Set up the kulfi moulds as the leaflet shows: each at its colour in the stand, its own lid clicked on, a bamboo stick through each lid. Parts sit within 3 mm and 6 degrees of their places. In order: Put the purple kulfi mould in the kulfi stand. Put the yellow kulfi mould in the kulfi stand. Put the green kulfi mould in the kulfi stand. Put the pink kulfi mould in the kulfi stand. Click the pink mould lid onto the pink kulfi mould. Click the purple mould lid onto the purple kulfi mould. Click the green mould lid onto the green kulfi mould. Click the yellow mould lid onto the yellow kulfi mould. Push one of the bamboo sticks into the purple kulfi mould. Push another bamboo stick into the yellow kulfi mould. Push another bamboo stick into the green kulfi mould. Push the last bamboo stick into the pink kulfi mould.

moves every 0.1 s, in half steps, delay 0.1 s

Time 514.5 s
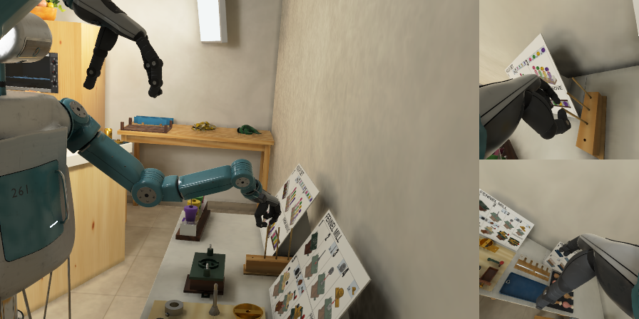C512 R455513432500600500597500475096t515488623i521606624m504606625e400513394 L532629587506600506430508429007t518469606i518438608m506457574e439598572

L500522500
L500516500
L500508500
hold
hold
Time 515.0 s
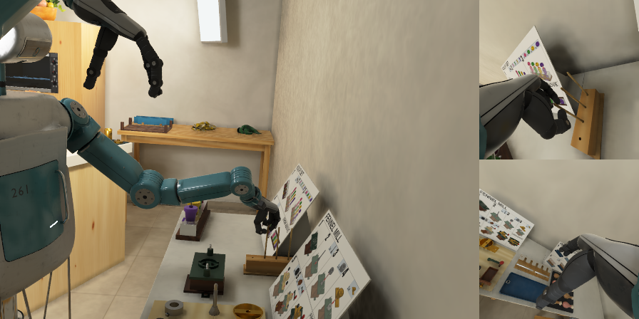C512 R455513432500600500597500475096t515488623i521606624m504606625e400513394 L532633587506600506430508429007t518469606i518438608m506457574e439599572

Lt500497500i500503500
Lt500495500i501505500
Li501505500
Li501505500
Li500505500
Lt500499500i500505500
Lt499498500i500505499
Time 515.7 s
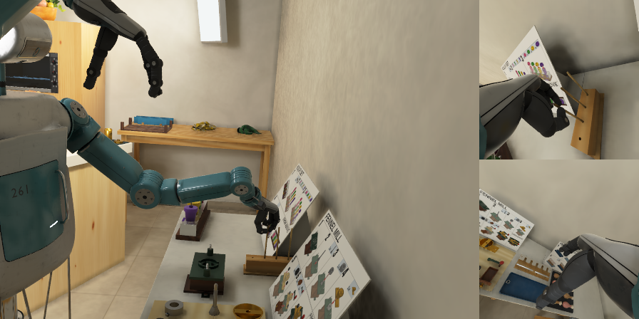C512 R455513432500600500597500475096t515488623i521606624m504606625e400513394 L532633587506600506430508429000t518464606i519445608m506457574e439599572

Lt500497500
Lt500501499i500501499
Lt501499498i501502498m500500499
Lt501497497i501504497m500500497
hold
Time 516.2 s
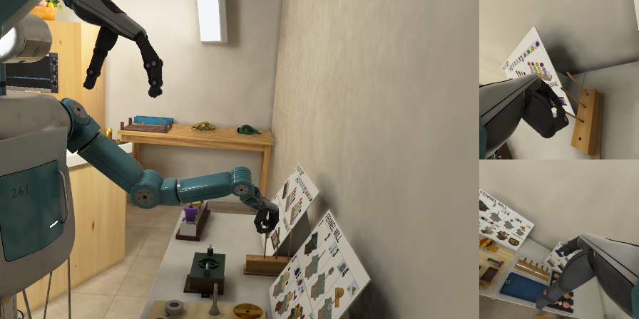C512 R455513432500600500597500475096t515488623i521606624m504606625e400513394 L532633587506600506430508429000t518464606i519447607m506457573e439599572

Lt500497499i500503499m500500497
Lt500499500i500502500m500500497
Lm500500497
Lm500500497
Lt500497499i501502499
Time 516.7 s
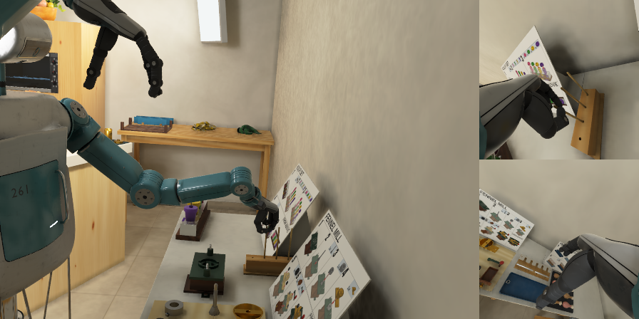C512 R455513432500600500597500475096t515488623i521606624m504606625e400513394 L532633587506600506430508429000t518464606i519448608m506456569e439599572

hold
Lt500499499i500501499
Lt500501500i499500500m500500501
Li499499500
Lt500502500i500498500
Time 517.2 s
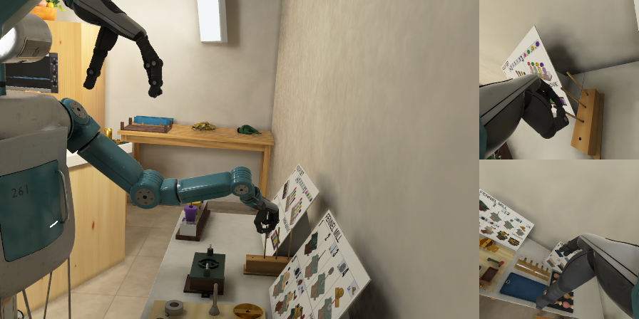C512 R455513432500600500597500475096t515488623i521606624m504606625e400513394 L532633587506600506430508429000t518464606i519448608m506457568e439599572

Lt500505501i499493500m500500502
Lt500507501i499490499m500500502
Lt500504500i499492500m500500505
Lt500501500m500501503
Lm500500502
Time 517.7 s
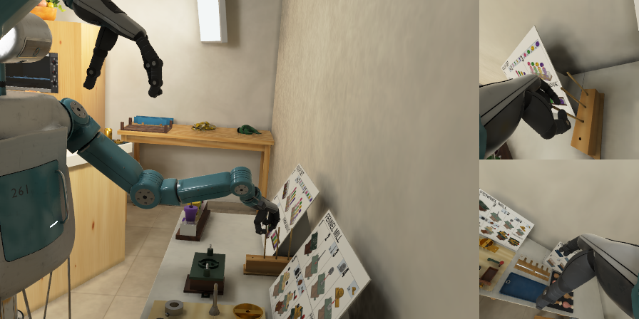C512 R455513432500600500597500475096t515488623i521606624m504606625e400513394 L532633587506600506430508429008t518470607i518438608m507457571e439599572

Lt500499500m500500502
hold
hold
L500490500
L500478500
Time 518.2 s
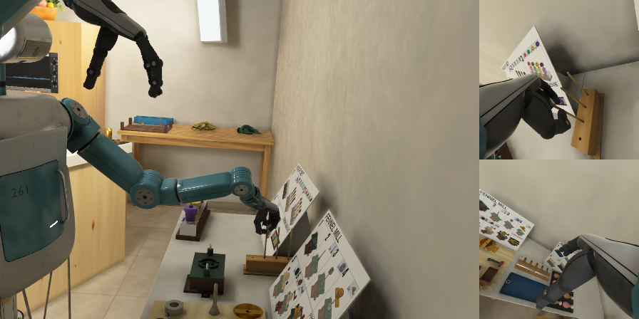C512 R455513432500600500597500475096t515488623i521606624m504606625e400513394 L532633587506600506430508429007t518469607i518438608m507457574e439599572

L500464500502500501500
L500454500
L502442501
L502440501
L500462500
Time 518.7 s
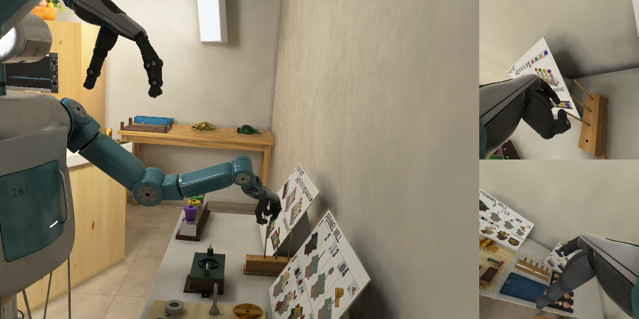C512 R455513432500600500597500475096t515488623i521606624m504606625e400513394 L532621587506600507430509429007t518469607i518438608m507457574e442595573

L500490500
L500510500
L500518500
hold
hold
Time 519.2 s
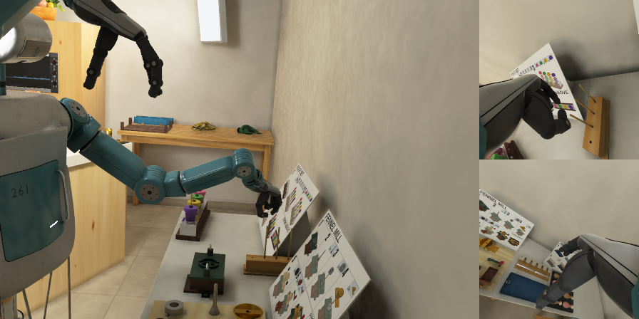C512 R455513432500600500597500475096t515488623i521606624m504606625e400513394 L532620587505600506430508429007t518469607i518438608m507457574e442595572

hold
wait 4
L500510500
L497518500498500499500
L497524500
L497526500500502497500
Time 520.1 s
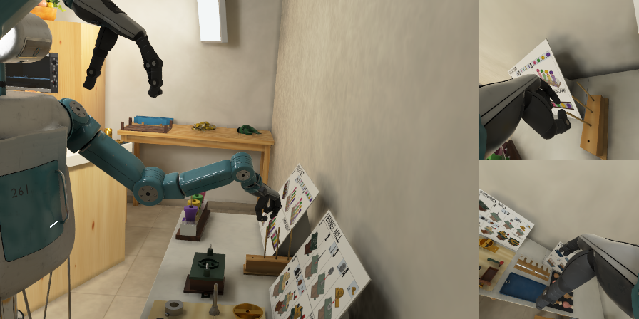C512 R455513432500600500597500475096t515488623i521606624m504606625e400513394 L532623587506600506430508429007t518469607i518438608m507457574e440597572

L497530500
L499528502498500499500
L500528500
L500528500
L500524500
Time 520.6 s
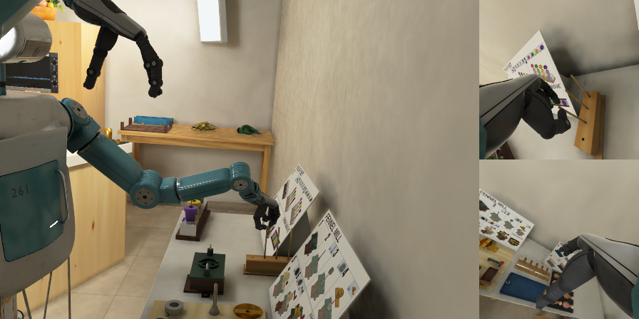C512 R455513432500600500597500475096t515488623i521606624m504606625e400513394 L531631587507600505429508430007t518469607i518438608m507457574e438599572

L500516500
hold
L500502500
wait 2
Lt500495500i501505500
hold
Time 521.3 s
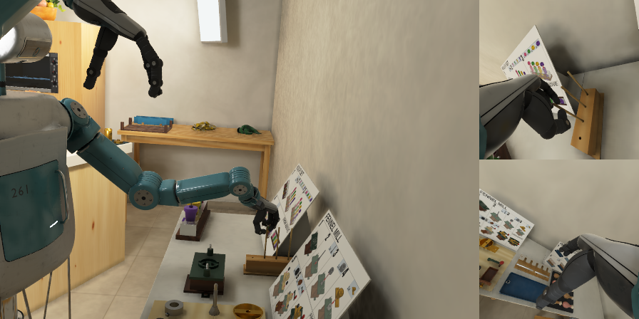C512 R455513432500600500597500475096t515488623i521606624m504606625e400513394 L531633587507600505429509430007t518469607i518438608m507457574e438600572

Li501505500
Li500505500
Lt500499500i500505500
Lt500499500i500505500
Lt500498500i501504500
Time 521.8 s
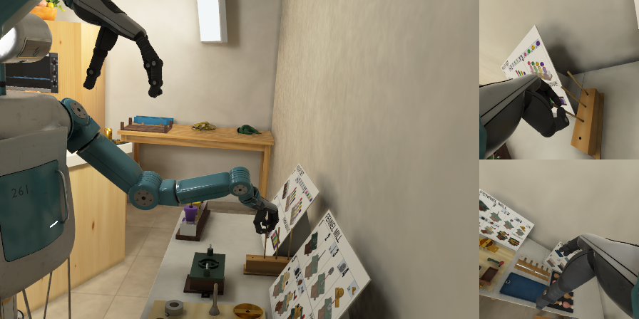C512 R455513432500600500597500475096t515488623i521606624m504606625e400513394 L531633587507600505429509430000t518464607i519446608m507457574e438600572

Lt500497500
Lt500500499i500501499
Lt500498498i500503498m500499499
Lt500496497i500505496m500500497
Lt501497498i501504498
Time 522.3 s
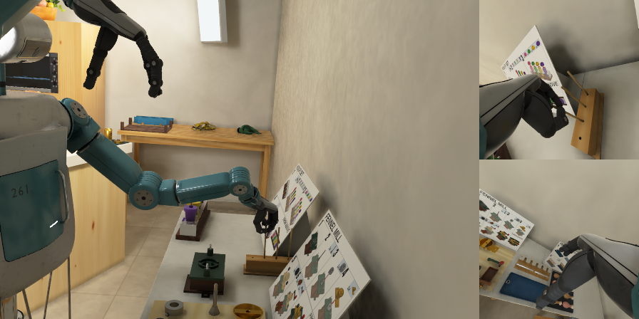C512 R455513432500600500597500475096t515488623i521606624m504606625e400513394 L531633587507600505429509430000t518463606i519448608m507457573e438600572

Lm500500497
Lt500497499i500503499m500500497
Lm500500497
Lt500497499m500500497
Li501503498
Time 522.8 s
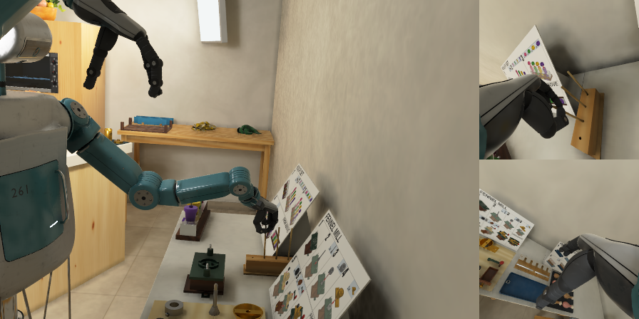C512 R455513432500600500597500475096t515488623i521606624m504606625e400513394 L531633587507600505429509430000t518463607i519448608m507457569e438600572

Lt500498499i500502499
Lt500499500i500501500m500500501
Lt500501500i500499500
Lt500502500i500498500
Lt500503500i500498500
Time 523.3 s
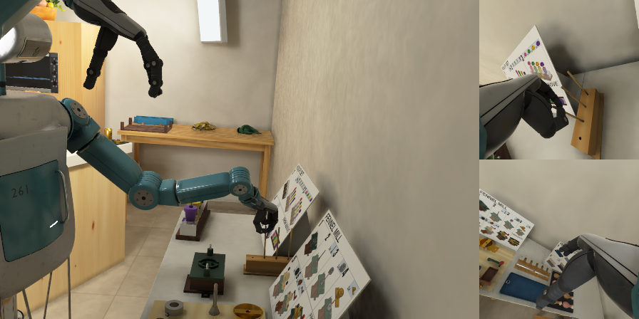C512 R455513432500600500597500475096t515488623i521606624m504606625e400513394 L531633587507600505429509430000t518464607i519448609m507457568e438600572

Lt500504500i499496500m500500501
Lt500507500i499491499m500500502
Lt500504500
Lt500501500m500500502
Lm499500502
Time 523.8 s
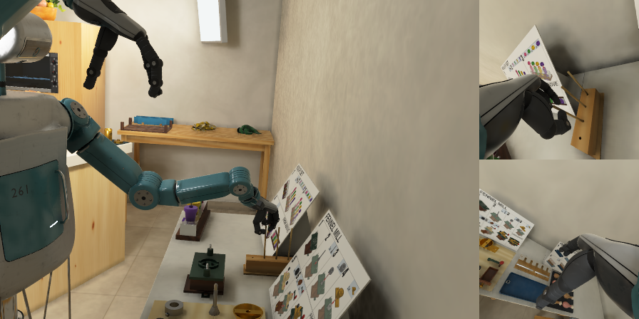C512 R455513432500600500597500475096t515488623i521606624m504606625e400513394 L531633587507600505429509430007t517470607i518438608m507457571e438600572

Lm499500504
hold
Lm500500502
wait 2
L500490500
L500478500
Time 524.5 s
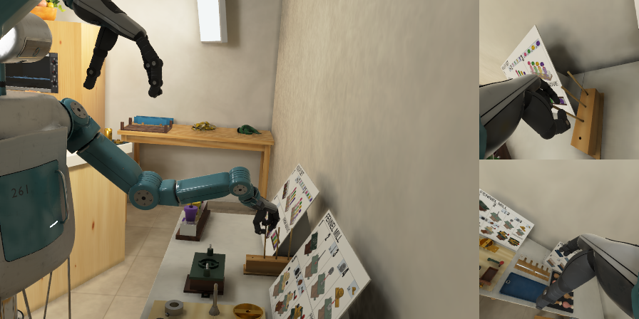C512 R455513432500600500597500475096t515488623i521606624m504606625e400513394 L531633587507600505429509430007t517469607i518437608m506457574e438600572

L500462500
L499452502
L500442503
L500442503e513484510
L500462500e508488509
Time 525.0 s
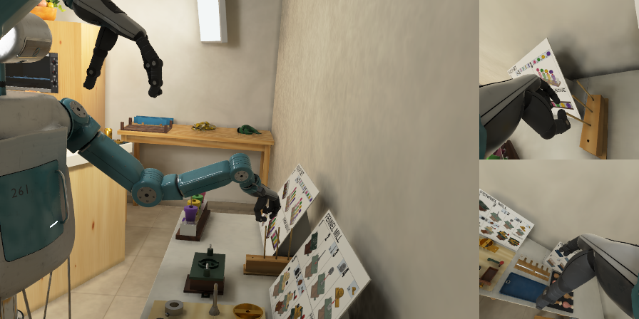C512 R454513432500600500597500475096t515488623i521606624m504606625e400513394 L531620587507600505429509430007t517469607i518437608m506457574e440597573

L500490500500500500500
L500508500
L500516500
L500514500
L500506500
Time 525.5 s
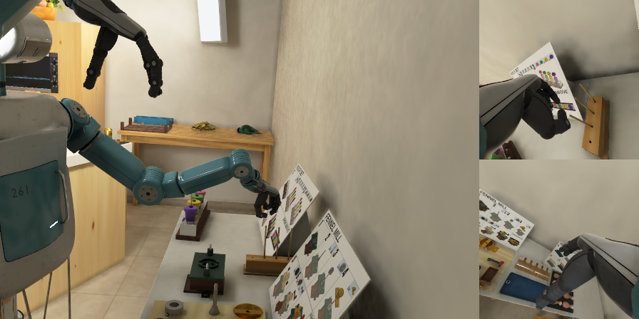C512 R454513432500600500597500475096t515488623i521606624m504606625e400513394 L531620587507600505430509430007t517469607i518437608m506457574e440597574

hold
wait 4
L498508499501500498500
L497516500500498497500
L496524499500498497500
L496526499500500497500
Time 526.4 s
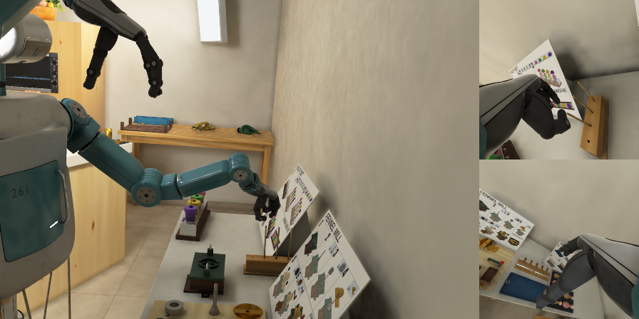C512 R454513432500600500597500475096t515488623i521606624m504606625e400513394 L531623587509599505430510429007t517469607i518437608m506457574e439598574

L497528498
L498528499500500497500
L500530500
L500528500
L501522498
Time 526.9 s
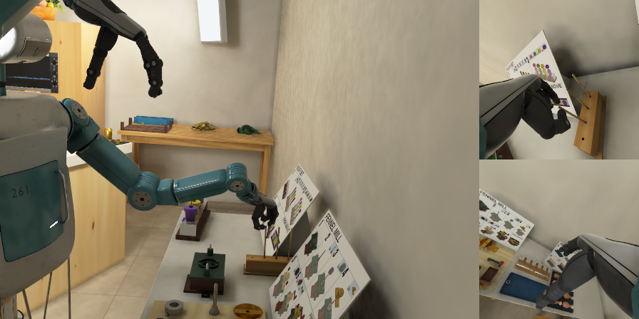C512 R455513432500600500597500475096t515488623i521606624m504606625e400513394 L530631587510599505430511429007t517469607i518437608m506457574e436601573

L500516500
L500508500
hold
hold
Lt500495500i500505500
hold
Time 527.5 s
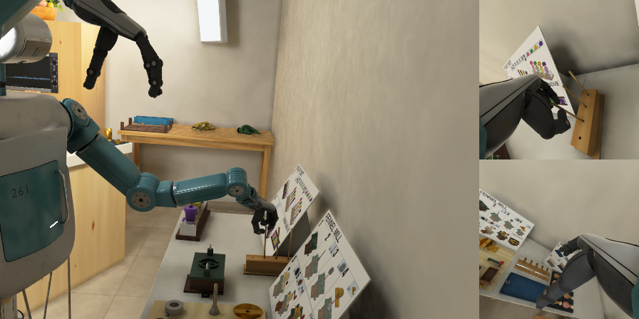C512 R455513432500600500597500475096t515488623i521606624m504606625e400513394 L530633587510599505430511429006t517468607i518438608m506457574e436602573

hold
Li501505500
Lt500499500i501505500
Lt500499500i501505500
Lt500498500i500505500
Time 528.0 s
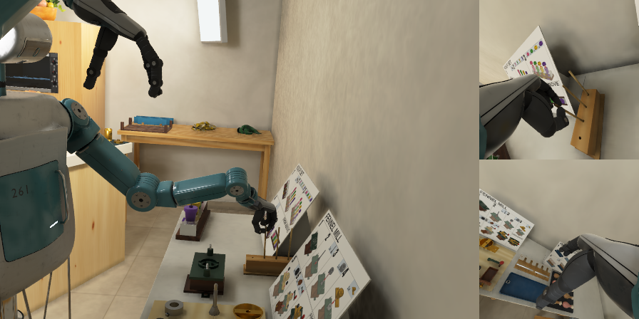C512 R455513432500600500597500475096t515488623i521606624m504606625e400513394 L530633587510599505430511429000t517464607i519445608m506457574e436602573

Lt500502500i500501500
Lt500500498i500502498
Lt501497497i501503497m500500497
Li501504497
Lt501495498i501504498m500500497
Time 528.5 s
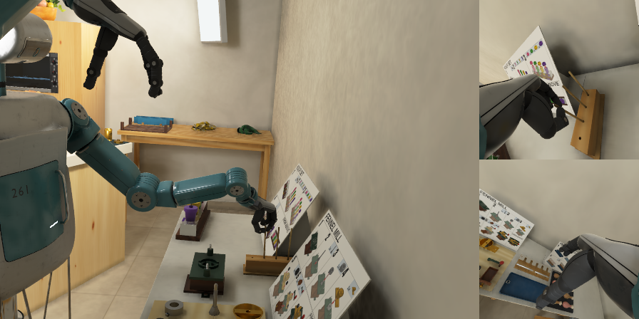C512 R455513432500600500597500475096t515488623i521606624m504606625e400513394 L530633587510599505430511429000t518464605i519447607m506457573e436601573

Lm500500497
Lm500500497
Li500504498m500500497
Lm500500497
L500488500m500500497
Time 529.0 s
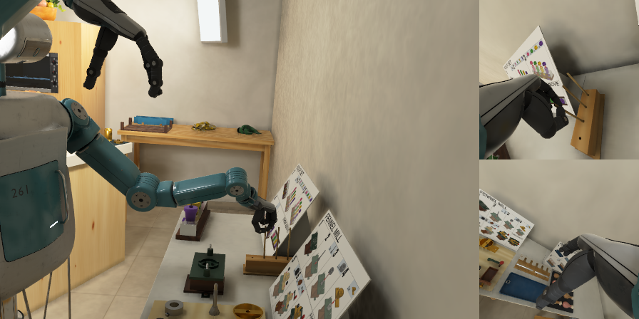C512 R455513432500600500597500475096t515488623i521606624m504606625e400513394 L530633587510599505430511429000t518463605i519447607m506457568e436602573

L500474500m500500497
L500454503
L496442505m500499498
L488434516502504501500
L475432529502510501500
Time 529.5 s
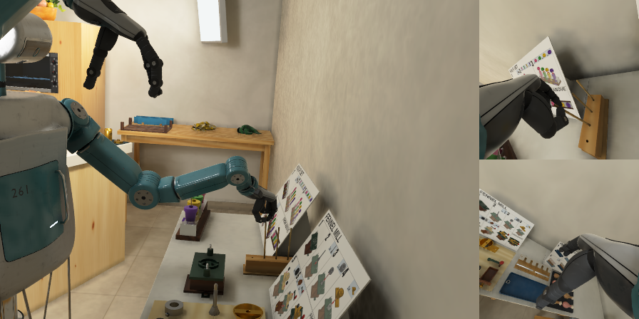C512 R455513432500600500597500475096t515488623i521606624m504606625e400513394 L530623588510599505430511429000t518463605i519447607m506456564e437600574

L461434550500516503500m500499499
L447440565500520503500
L440450577502522501500
L437458580502522501500
L436466582500520503500
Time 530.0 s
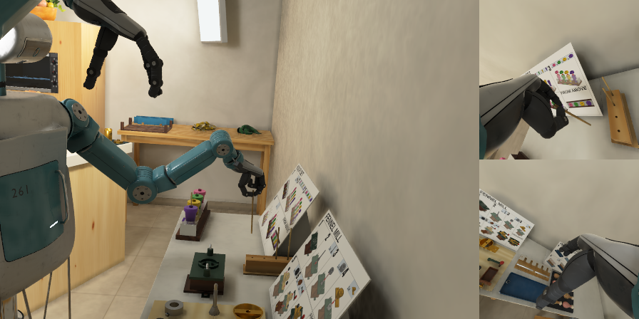C512 R455513432500600500597500475096t515488623i521606624m504606625e400513394 L518607603511599505419512442000t518463605i519447607m506455563e432600587

L434472581500516503500
L433478582500516503500
L432480584500516503500
L434482585502516501500
L434482585502514501500
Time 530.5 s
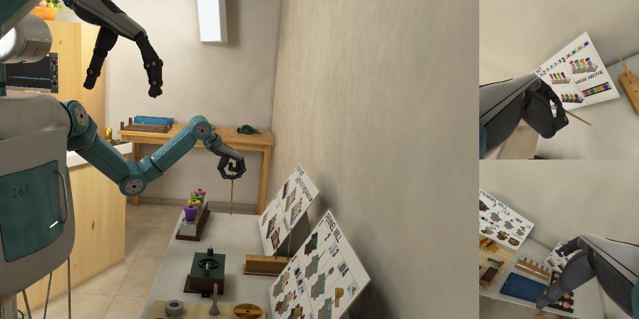C512 R454513432500600500597500475096t515488623i521606624m504606625e400513394 L500601625510599504411511456000t518463605i519447607m506455563e419600602

L434482585500514503500
L432484584500514503500
L432486584502514501500
L434490585502512501500
L434494585500510503500
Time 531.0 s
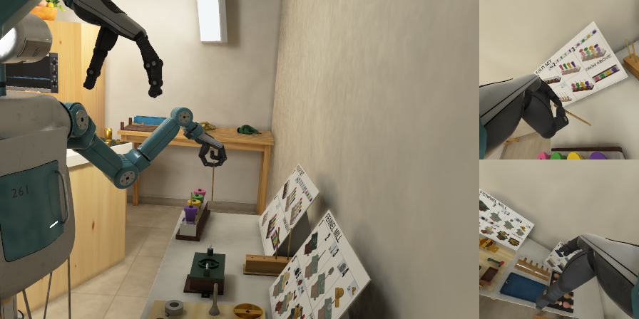C512 R454513432500600500597500475096t515488623i521606624m504606625e400513394 L481596650510599504405511469000t518463605i519447607m506455563e406596613

L435498584500508503500
L443500570502506501500
L454502556502504501500
L469504539
L480502525
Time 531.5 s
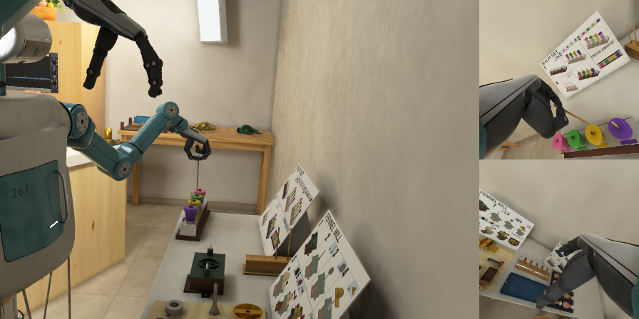C512 R454513432500600500597500475096t515488623i521606624m504606625e400513394 L467596667509600503404510474000t518463605i519447607m506455563e402592618

L490502513500500500500
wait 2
L500500500
hold
Lt500496499i501505498
hold
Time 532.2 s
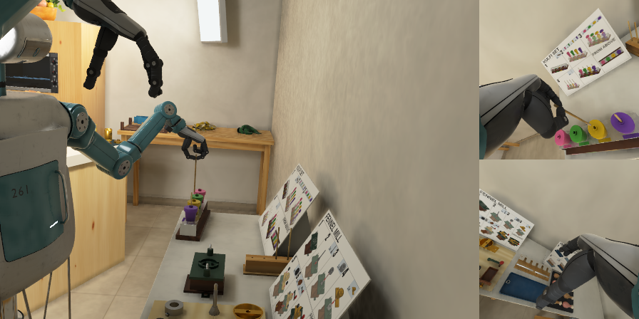C512 R455513432500600500597500475096t515488623i521606624m504606625e400513394 L466597668509600503404510474000t518463605i519447607m506455563e401591618

hold
Lt500495498i501505497
hold
hold
L500512500503500500500
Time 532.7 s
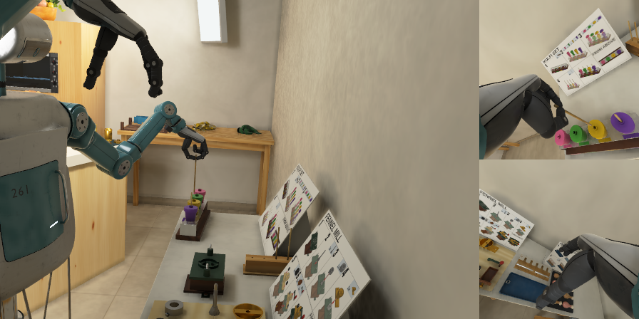C512 R455513432500600500597500475096t515488623i521606624m504606625e400513394 L466597668509600503404510474000t517463606i519448608m506455563e401591618

L501522498
L501528498503500500500
L500528500503500500500
L500524500
L500522500
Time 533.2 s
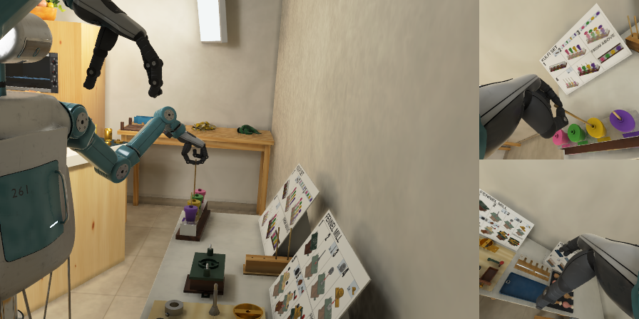C512 R455513432500600500597500475096t515488623i521606624m504606625e400513394 L466603668510599505404511474000t517463606i519448608m506455563e400595616

L500530500
L500540500
L500554500
L499564502
L499568502
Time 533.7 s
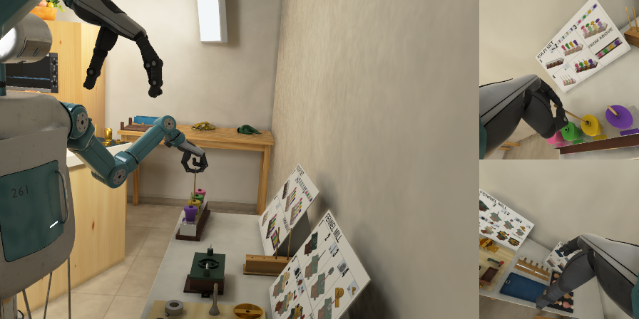C512 R455513432500600500597500475096t515488623i521606624m504606625e400513394 L466611668510599505404511475000t517463606i519448608m506455563e398599613

L500566500
L500558500
L500544500
L500526500
hold
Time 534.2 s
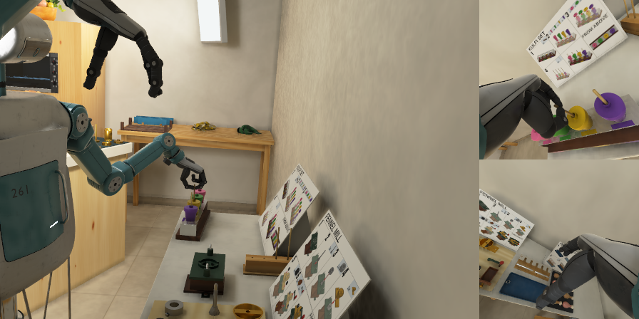C512 R455513432500600500597500475096t515488623i521606624m504606625e400513394 L466628668510599505404511474000t517463606i519448608m506455563e397604609

hold
hold
Lt500497499i500503498
Lt500499500i500501500
Lt500501500i500499500
Lt500502500i500498500
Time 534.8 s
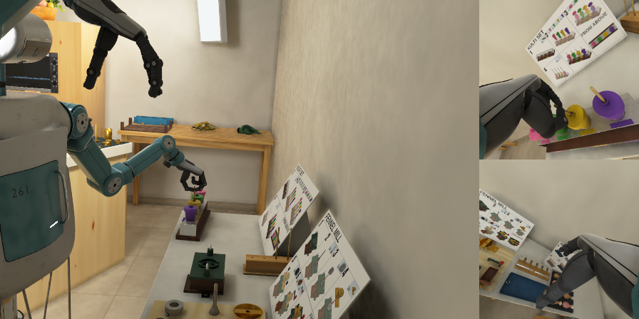C512 R455513432500600500597500475096t515488623i521606624m504606625e400513394 L466628668510599506404511474000t517463606i519448608m506455563e397604608

Lt500503500i500497500
Lt500504501i500497500
Lt500506500i499492500m500501504
Lt501503500m500500506
Lm500500506
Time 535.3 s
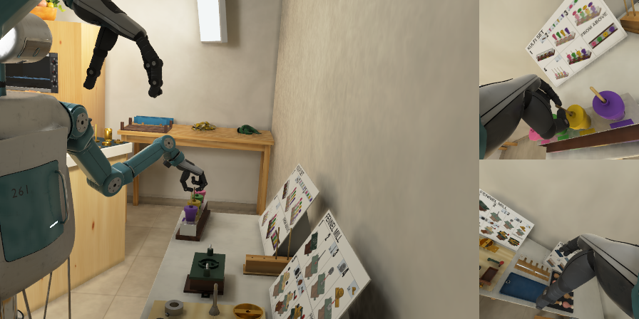C512 R455513432500600500597500475096t515488623i521606624m504606625e400513394 L466628668510599506404511474006t517469607i519441608m506455565e397604608

Lm500500506
L500492500m500501505
L500480500
L501460493500498500500
L503442477500496500500m500500502
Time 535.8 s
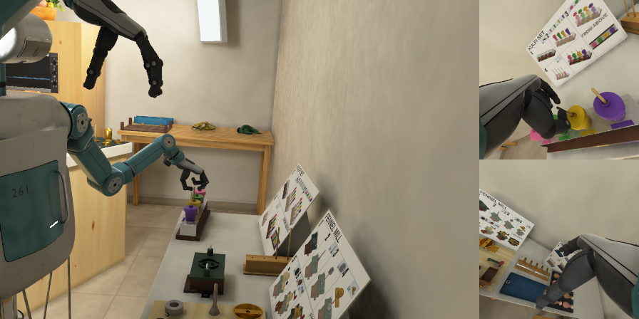C512 R455513432500600500597500475096t515488623i521606624m504606625e400513394 L466626668510599506404511474007t518469606i518438608m506456573e397603609

L510436452500492500500m500500501
L519442426500486500500
L531456412497484500500
L546470409497484500500
L558484413498484499500
